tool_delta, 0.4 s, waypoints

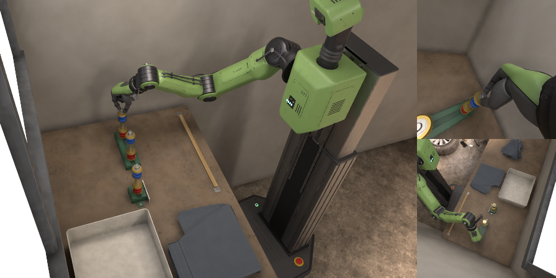R -205 1126 1175, -1 100 1, -88 -1 47, 5, tips 15 33 125, 16 59 125, 7 45 70, -10 42 62. Base. Camera 2109, 8 73 68, 99 -11 0

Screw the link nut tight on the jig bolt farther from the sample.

R500500500500500500506t497496499i503505500m500500500r500500499 B500500500
